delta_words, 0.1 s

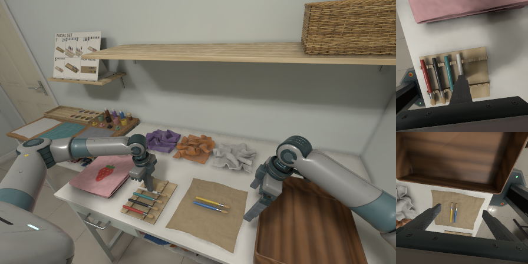R 151 572 419, -32 94 13, -37 0 -93, 128. L -271 690 593, 0 100 0, 37 0 93, 0. Base. Camera 1533, -4 54 84, 100 7 0

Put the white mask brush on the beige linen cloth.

R right 0 L up 7 open 28 B500500500
